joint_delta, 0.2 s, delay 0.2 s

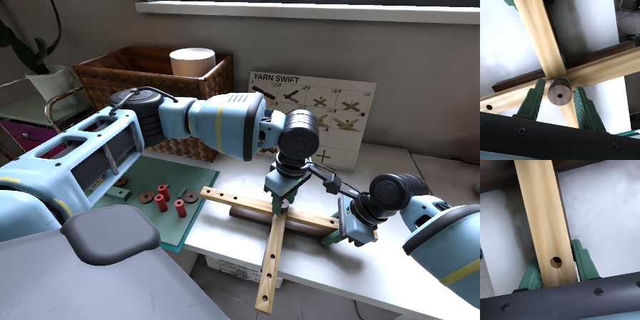R joints 102 7 -79 66 86 -78 -57, 554 49 18, -13 33 -93, 93 37 0, 35. L joints 116 38 -88 104 85 -89 -34, 508 164 93, 0 -1 -100, -99 17 0, 42. Torso joints 337. Base. Head 39 41. Camera 202 53 510, 58 48 -66, 64 -77 0

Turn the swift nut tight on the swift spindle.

R500500500499501500500490 L490502513501495495981500 B500500500
